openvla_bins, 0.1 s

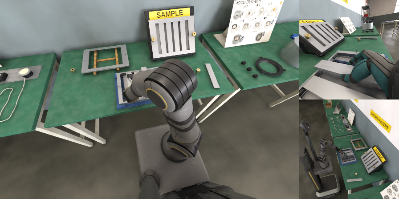R -16 -121 704, -17 -36 92, 98 -18 11, 20, tips 12 17 104, 13 61 105, 6 38 52. Base. Camera 602, 0 -50 -86

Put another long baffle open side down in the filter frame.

128 130 131 129 128 129 14 128 128 128 128 128 128 128 128 128 128 128 128
